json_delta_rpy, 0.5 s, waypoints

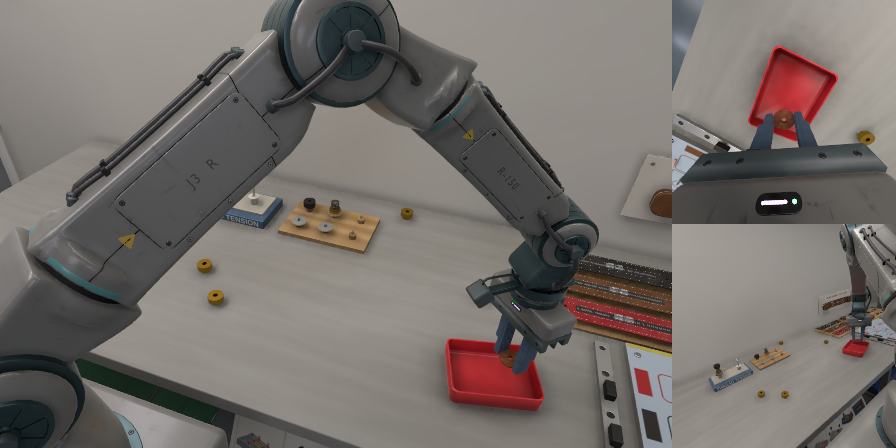R 445 -428 881, -1 0 -100, 74 68 -1, 29. Base. Camera -73 -326 1435, 77 26 -58, 33 -94 3

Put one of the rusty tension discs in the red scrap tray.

{"arm": {"position": {"x": -0.2, "y": -1.5, "z": -40.9}, "rotation": {"roll": -0.1, "pitch": -0.1, "yaw": -0.1}, "grip": 0.21}}
